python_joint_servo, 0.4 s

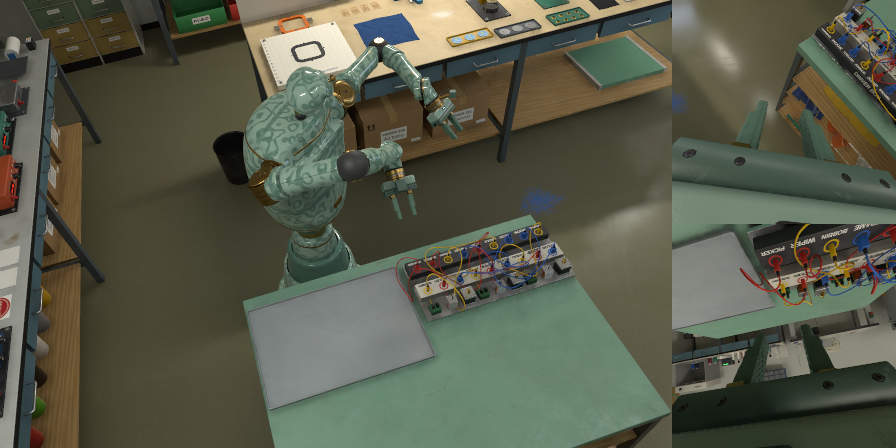R joints 122 -9 -121 102 -136 119 -71, 444 -43 226, 55 -56 -62, 71 70 0, 40. L joints 51 93 -48 130 78 -60 60, 459 387 240, 70 -7 -71, -9 -100 1, 40. Torso joints 391. Base. Camera 912 -1157 1640, -36 53 -77, 88 47 -9
right.servo_j([2.131, -0.166, -2.106, 1.781, -2.365, 2.084, -1.240])
right.gripper.move(0.040)
left.servo_j([0.885, 1.619, -0.834, 2.265, 1.354, -1.040, 1.039])
left.gripper.move(0.040)
torso.move(0.391)
base.move(0.000, 0.000, 0.000)

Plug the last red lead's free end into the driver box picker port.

right.servo_j([2.147, -0.170, -2.097, 1.779, -2.353, 2.092, -1.250])
